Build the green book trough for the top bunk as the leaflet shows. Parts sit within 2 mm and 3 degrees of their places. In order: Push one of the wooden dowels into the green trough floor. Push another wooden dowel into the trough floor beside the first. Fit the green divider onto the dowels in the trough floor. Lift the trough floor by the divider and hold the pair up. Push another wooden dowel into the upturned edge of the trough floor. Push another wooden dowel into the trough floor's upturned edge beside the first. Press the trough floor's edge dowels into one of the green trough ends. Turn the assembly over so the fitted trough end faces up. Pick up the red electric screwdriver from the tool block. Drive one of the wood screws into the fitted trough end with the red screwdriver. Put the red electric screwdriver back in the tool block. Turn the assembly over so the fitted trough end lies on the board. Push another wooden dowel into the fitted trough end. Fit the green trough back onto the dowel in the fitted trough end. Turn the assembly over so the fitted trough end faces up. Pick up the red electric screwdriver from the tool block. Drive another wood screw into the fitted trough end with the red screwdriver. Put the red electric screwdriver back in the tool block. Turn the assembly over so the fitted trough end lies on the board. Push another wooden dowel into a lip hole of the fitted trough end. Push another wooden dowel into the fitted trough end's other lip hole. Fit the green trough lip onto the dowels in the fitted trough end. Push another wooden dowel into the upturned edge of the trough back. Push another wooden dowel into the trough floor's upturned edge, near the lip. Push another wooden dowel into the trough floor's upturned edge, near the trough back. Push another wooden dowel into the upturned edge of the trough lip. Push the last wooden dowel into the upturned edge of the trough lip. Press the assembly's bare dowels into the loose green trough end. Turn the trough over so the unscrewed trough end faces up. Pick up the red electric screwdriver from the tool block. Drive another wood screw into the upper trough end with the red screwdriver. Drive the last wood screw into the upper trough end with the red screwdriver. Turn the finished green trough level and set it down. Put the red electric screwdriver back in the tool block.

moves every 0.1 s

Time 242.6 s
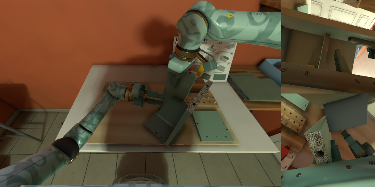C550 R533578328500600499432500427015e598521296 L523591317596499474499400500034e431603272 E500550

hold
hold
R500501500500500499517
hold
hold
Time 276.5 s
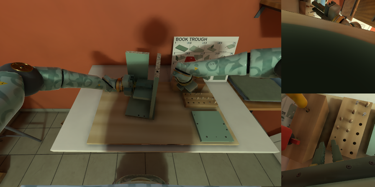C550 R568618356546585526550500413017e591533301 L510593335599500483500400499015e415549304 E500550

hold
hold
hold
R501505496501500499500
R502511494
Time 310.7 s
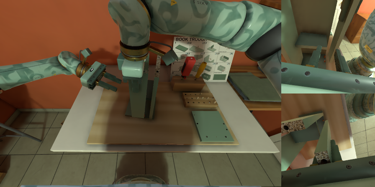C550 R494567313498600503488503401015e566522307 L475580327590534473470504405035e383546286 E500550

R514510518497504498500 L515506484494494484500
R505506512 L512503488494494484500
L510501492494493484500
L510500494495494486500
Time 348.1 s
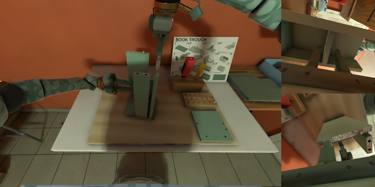C550 R516555346499600502474502403000e574513304 L488594340599500484500400500035e400558297 E500550

hold
hold
hold
hold
R501512500
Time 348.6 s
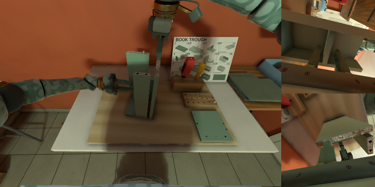C550 R516555346500600502474502404000e574513304 L488594340599500484500400500035e400558297 E500550

R502504500
R502496501
R504491500499499500517
R519493500500495501500
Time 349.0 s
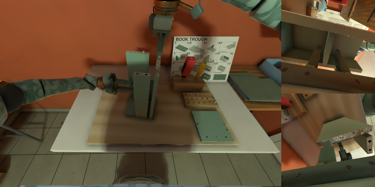C550 R517554345500600500475500403003e573511302 L488594340599500484500400500035e400558296 E500550

R536503500501492502500
R544517501501492502500
R543528501500495501500e539522492 Le500499500
R540533501500497500500
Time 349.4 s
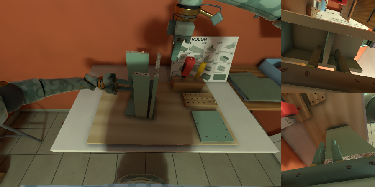C550 R533560346498600501484501401017e589516299 L488594340599500484500400500035e400558296 E500550

R539534501500498500500
R539534502500498500500
R539534503
R539535504500498500500
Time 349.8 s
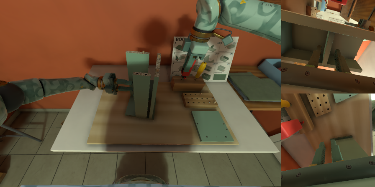C550 R550575347498600501487501401017e601525294 L488594340599500484500400500035e400557296 E500550

R539535504500498499500
R538535505500498499500
R537535506500498499500
R537537507500497499500
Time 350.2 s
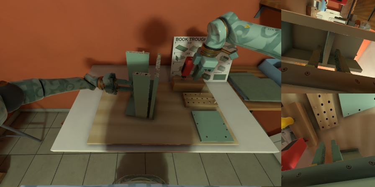C550 R564588348498600501490500400017e609533289 L488594340599500484500400500035e400557296 E500550

R537537507500497499500
R536537507500496499500
R535538507500496499500
R534538507500496499500
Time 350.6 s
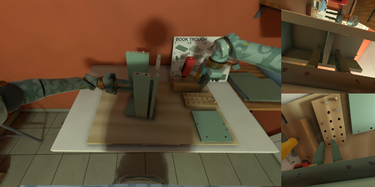C550 R582607352500600500496500400017e612540287 L488594340599500484500400500035e400557296 E500550

R532537507500497499500
R522529505501498500500
R510519502501499500500
R502509501
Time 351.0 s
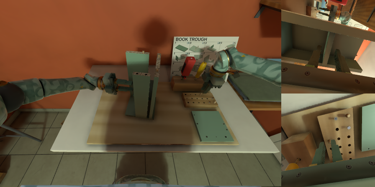C550 R592619353500600499500499400017e612546286 L488594340599500484500400500035e400557296 E500550

hold
hold
hold
R499504498
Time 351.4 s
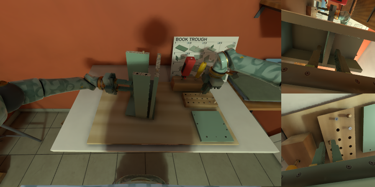C550 R592620354500600500500500400017e611546287 L488594340599500484500400500035e400557296 E500550

R498510497
R499513498
R499511499
R500506500
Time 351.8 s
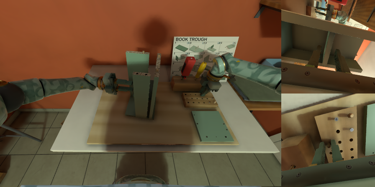C550 R591625353500600500500500400017e611549287 L488594340599500484500400500035e400557296 E500550

hold
hold
R499499499500500500483
hold
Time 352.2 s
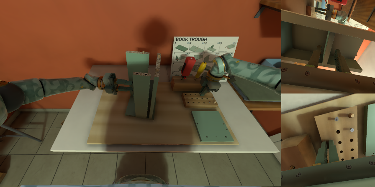C550 R591625353500600500500500400006e611549287 L488594340599500484500400500035e400557296 E500550

hold
hold
R500498500
R500488499
R498476498
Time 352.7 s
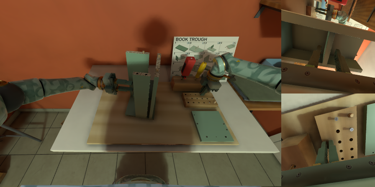C550 R591623353500600500500500400006e611548287 L488594340599500484500400500035e400557296 E500550

R488466494
R476460489
R468459485500499500500
R464460484
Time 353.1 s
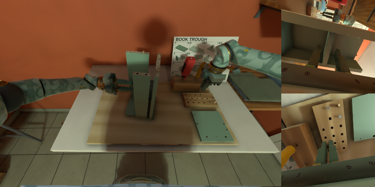C550 R583608350500600501500501400006e614540285 L488594340599500484500400500035e400558296 E500550

R462462483
R462462482
R462462482
R462462482
